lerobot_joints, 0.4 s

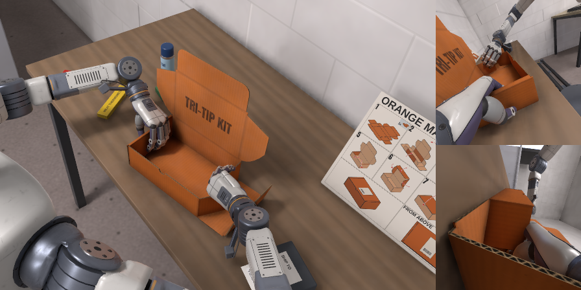R joints 46 69 -71 109 155 -12 -152, 557 -207 868, 84 22 -50, -15 97 19, 0, tips 9 42 122, 21 52 125, 5 54 124, -13 55 123, -28 50 109. L joints 63 24 -64 63 114 -83 -63, 544 53 849, -32 -18 -93, 12 97 -23, 5, tips 17 -34 124, 21 -54 124, 4 -55 123, -12 -58 120, -29 -59 109. Torso joints 645. Base. Camera -109 -531 1798, 60 33 -73, 54 -84 7
{"right_j1.pos": 46.0, "right_j2.pos": 69.2, "right_j3.pos": -71.0, "right_j4.pos": 108.8, "right_j5.pos": 154.8, "right_j6.pos": -12.1, "right_j7.pos": -152.0, "right_grip.pos": 0, "right_thumb_x.pos": 9.2, "right_thumb_y.pos": 41.9, "right_thumb_z.pos": 121.9, "right_index_x.pos": 20.9, "right_index_y.pos": 52.3, "right_index_z.pos": 125.4, "right_middle_x.pos": 5.1, "right_middle_y.pos": 53.8, "right_middle_z.pos": 124.4, "right_ring_x.pos": -13.3, "right_ring_y.pos": 55.0, "right_ring_z.pos": 122.7, "right_little_x.pos": -28.0, "right_little_y.pos": 49.5, "right_little_z.pos": 109.5, "left_j1.pos": 62.7, "left_j2.pos": 23.8, "left_j3.pos": -63.6, "left_j4.pos": 62.7, "left_j5.pos": 113.8, "left_j6.pos": -83.5, "left_j7.pos": -62.8, "left_grip.pos": 6, "left_thumb_x.pos": 17.3, "left_thumb_y.pos": -34.2, "left_thumb_z.pos": 124.0, "left_index_x.pos": 20.7, "left_index_y.pos": -54.2, "left_index_z.pos": 123.9, "left_middle_x.pos": 4.0, "left_middle_y.pos": -54.8, "left_middle_z.pos": 122.9, "left_ring_x.pos": -12.2, "left_ring_y.pos": -57.8, "left_ring_z.pos": 120.4, "left_little_x.pos": -28.7, "left_little_y.pos": -59.0, "left_little_z.pos": 109.2, "t1.pos": 644.6, "forward.pos": 0.0, "left.pos": 0.0, "turn_left.pos": 0.0}

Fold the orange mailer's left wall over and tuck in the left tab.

{"right_j1.pos": 39.6, "right_j2.pos": 66.8, "right_j3.pos": -65.3, "right_j4.pos": 106.5, "right_j5.pos": 156.4, "right_j6.pos": -13.5, "right_j7.pos": -158.6, "right_grip.pos": 0, "right_thumb_x.pos": 20.5, "right_thumb_y.pos": 79.7, "right_thumb_z.pos": 99.1, "right_index_x.pos": 18.9, "right_index_y.pos": 28.7, "right_index_z.pos": 113.1, "right_middle_x.pos": 5.0, "right_middle_y.pos": 42.5, "right_middle_z.pos": 118.3, "right_ring_x.pos": -12.0, "right_ring_y.pos": 47.2, "right_ring_z.pos": 119.3, "right_little_x.pos": -27.9, "right_little_y.pos": 49.5, "right_little_z.pos": 109.5, "left_j1.pos": 59.3, "left_j2.pos": 22.2, "left_j3.pos": -62.4, "left_j4.pos": 57.6, "left_j5.pos": 116.6, "left_j6.pos": -82.5, "left_j7.pos": -60.7, "left_grip.pos": 0, "left_thumb_x.pos": 16.6, "left_thumb_y.pos": -46.6, "left_thumb_z.pos": 120.4, "left_index_x.pos": 20.4, "left_index_y.pos": -52.2, "left_index_z.pos": 123.7, "left_middle_x.pos": 4.4, "left_middle_y.pos": -56.9, "left_middle_z.pos": 123.9, "left_ring_x.pos": -12.2, "left_ring_y.pos": -58.8, "left_ring_z.pos": 121.4, "left_little_x.pos": -27.5, "left_little_y.pos": -56.8, "left_little_z.pos": 108.6, "t1.pos": 642.8, "forward.pos": 0.0, "left.pos": -0.1, "turn_left.pos": 0.0}
